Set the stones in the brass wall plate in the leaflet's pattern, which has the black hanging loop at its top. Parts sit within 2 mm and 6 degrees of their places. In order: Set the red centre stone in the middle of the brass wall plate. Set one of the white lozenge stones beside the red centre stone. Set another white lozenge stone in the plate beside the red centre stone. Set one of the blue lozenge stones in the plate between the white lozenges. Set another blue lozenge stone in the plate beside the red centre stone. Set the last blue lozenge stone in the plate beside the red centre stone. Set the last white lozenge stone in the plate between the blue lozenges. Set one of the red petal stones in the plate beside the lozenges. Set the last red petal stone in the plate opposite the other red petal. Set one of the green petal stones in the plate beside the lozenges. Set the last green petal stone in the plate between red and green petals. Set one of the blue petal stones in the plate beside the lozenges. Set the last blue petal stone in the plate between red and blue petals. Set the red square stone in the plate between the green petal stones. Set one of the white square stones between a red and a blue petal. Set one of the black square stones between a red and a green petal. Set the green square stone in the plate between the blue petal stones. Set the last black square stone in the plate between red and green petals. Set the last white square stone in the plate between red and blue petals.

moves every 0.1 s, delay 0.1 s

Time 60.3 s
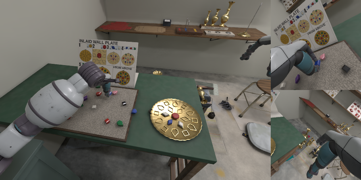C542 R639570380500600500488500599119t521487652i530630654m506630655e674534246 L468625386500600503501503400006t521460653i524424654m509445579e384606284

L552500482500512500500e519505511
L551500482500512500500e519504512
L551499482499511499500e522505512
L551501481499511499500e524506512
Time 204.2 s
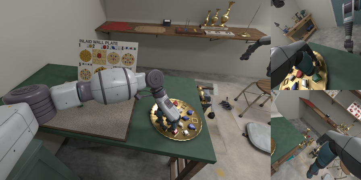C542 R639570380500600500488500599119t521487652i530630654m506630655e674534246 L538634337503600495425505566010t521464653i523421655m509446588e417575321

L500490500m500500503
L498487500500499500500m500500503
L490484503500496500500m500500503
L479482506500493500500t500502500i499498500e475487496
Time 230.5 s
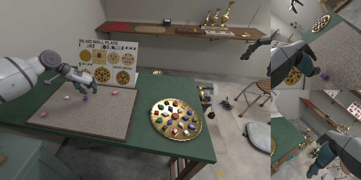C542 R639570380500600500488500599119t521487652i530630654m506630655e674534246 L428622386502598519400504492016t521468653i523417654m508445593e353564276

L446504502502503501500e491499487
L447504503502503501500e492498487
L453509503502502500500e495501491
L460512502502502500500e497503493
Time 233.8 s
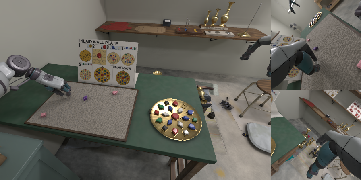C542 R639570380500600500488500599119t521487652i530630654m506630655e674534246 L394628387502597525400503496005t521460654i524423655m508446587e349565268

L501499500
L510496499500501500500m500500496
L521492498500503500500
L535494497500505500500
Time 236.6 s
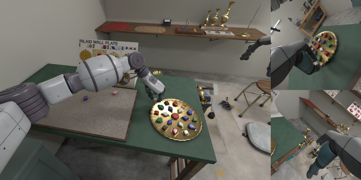C542 R639570380501600500488501599119t521487652i530630654m506630655e674535246 L535626376515597517416504554005t521460654i524423655m509445582e416573321

L554499496501506500500e548499513
L554499495501507500500t502493498i501506498e550498511
L553501495500507500500t502492498i501507498m500500498e550499508
L548504496500506500500t501491498i501509498e547500504
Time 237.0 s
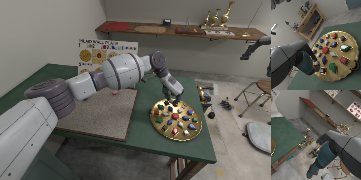C542 R639570380500600500488500599119t521487652i530630654m506630655e674534246 L558626375517597515422504562005t522460653i524423654m509445581e438572326

L540510496501505500500t501490498i501510498e540501502
L529510498501503499500t501489497i501511497m500499499e528496502
L519509499501502499500t502488497i502511497e518491503
L509505500
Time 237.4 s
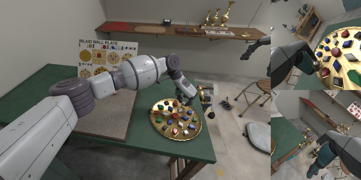C542 R639570380500600500488500599119t521487652i530630654m506630655e674534246 L572631374518597515425504567005t521459653i524424655m509444579e451571327

L503503499500500500500t501490497i501509497m500500499
Lt501494498i501506498
L500500500t501495499i501505499m500501501
Li501505499
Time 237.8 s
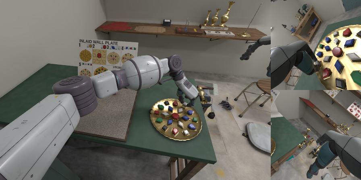C542 R639570380500600500488500599119t521487652i530630654m506630655e674534246 L572631374518597515425504566006t522460653i524423655m509445579e452571327

Lm500501502
Lm500500502
hold
hold
L500501499500501499500
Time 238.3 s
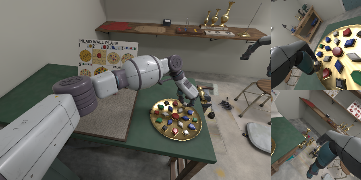C542 R639570380500600500488500599119t521487652i530630654m506630655e674534246 L572631374518597515425504566006t522460653i524423655m509445581e452571327

L500502499500501498500
L499504500500501498500
L499505500
L500505500500500499500
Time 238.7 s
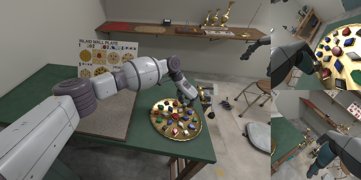C542 R639570380500600500488500599119t521487652i530630654m506630655e674534246 L572632374520597514426505567006t522460653i524423655m509445581e452573327

L500504500
L500503500
Lt500496499i500504499
L500501500t500499500i500501500
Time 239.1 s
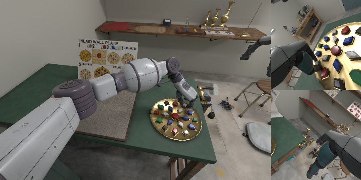C542 R639570380500600500488500599119t521487652i530630654m506630655e674534246 L572634374521597514426506567006t521460653i524423655m509445581e452574326

L500501500t500501500i500499500
hold
Lt500501500i500499500
Lt500501500i500499500
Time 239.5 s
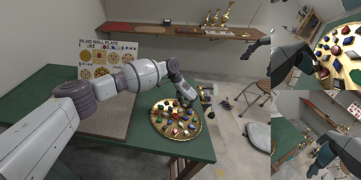C542 R639570380500600500488500599119t521487652i530630654m506630655e674534246 L572634374521597514426506567008t521461654i524421655m509445581e452574326

Lt501502500i500497500
Li500498500
Lt500502500m500500502
hold
Lm500503506
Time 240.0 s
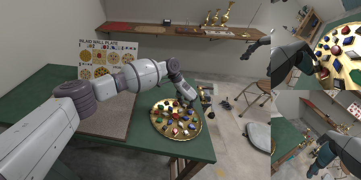C542 R639570380500600500488500599119t521487652i530630654m506630655e674534246 L572634374521597514426506567011t522464654i524419655m509445582e452574326

Lm500502506
L500497500i499500500m500501505
L500494500m500500503
L500490500m500500503
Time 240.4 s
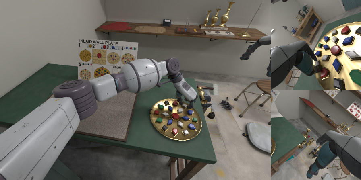C542 R639570380500600500488500599119t521487652i530630654m506630655e674534246 L572633374521597515426506567011t522464654i523419655m509447589e452573326

L501488500m500500503
L504488500499497501500
L508491499499493501500t500501500m500499502e500490503
L512491499499489501500t500505500i500496500
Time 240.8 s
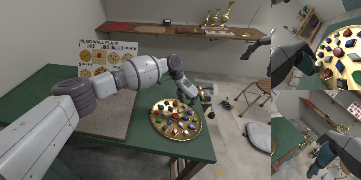C542 R639570380500600500488500599119t521487652i530630654m506630655e674534246 L573628374520597514424506565011t522464654i523419655m509447591e452570327

L515488500498485502500t500508500i499493500m500499501
L518486500498483502500t500510500i499490500
L520485500498483501500t500511500i499489500
L520485500498483501500t500511500i499489500e506482504
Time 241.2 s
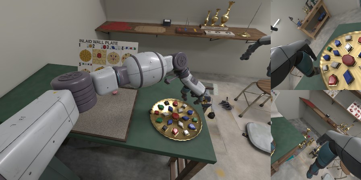C542 R639570380500600500488500599119t521487652i530630654m506630655e674534246 L579624374513598515412504546024t521472654i522411655m509446593e454565329

L520485499498482501500e507479504
L519485500498482501500e508479503
L518485500497482501500e510480503
L519485500497483500500e510481502
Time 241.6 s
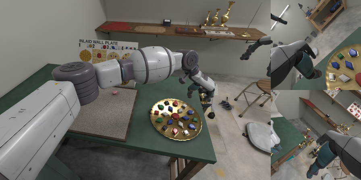C542 R639570380500600500488500599119t521487652i530630654m506630655e674534246 L588617374506599513402503518037t521481654i521402655m509446593e458556330

L519485500498483500500e512479502
L519484501498482500500e515477502
L519485500497482500500
L519486499497482500500e517487500
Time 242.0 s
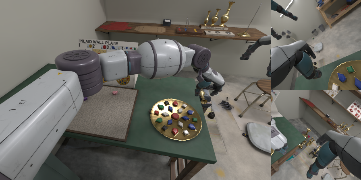C542 R639570380500600500488500599119t521487652i530630654m506630655e674534246 L595611374502599511400503495037t521482654i521402655m509446593e464547331

L519485500497482500500e516494498
L519486500497483500500
L518485501498483500500
L518485500498482499500
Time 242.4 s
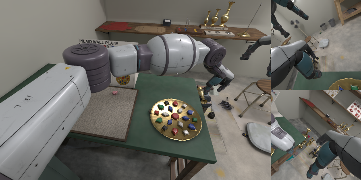C542 R639570380500600500488500599119t521487652i530630654m506630655e674534246 L603605374499600506405501470037t521482654i521402655m509446593e471543330

L518486500497482499500
L517487500497485499500
L514489500498487499500
L510492501499490499500
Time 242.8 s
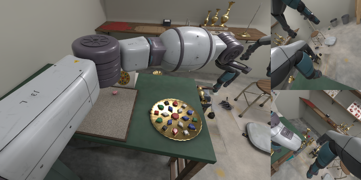C542 R639570380500600500488500599119t521487652i530630654m506630655e674534246 L611599374500600501415500447037t521482654i521402655m509446593e479538329

L506494501500494500500
L503497500500497500500
hold
hold
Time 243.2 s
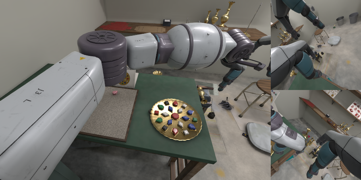C542 R639570380500600500488500599119t521487652i530630654m506630655e674534246 L613597374500600500420500440037t521482654i521402655m509446593e481537328

L500500500
hold
hold
hold
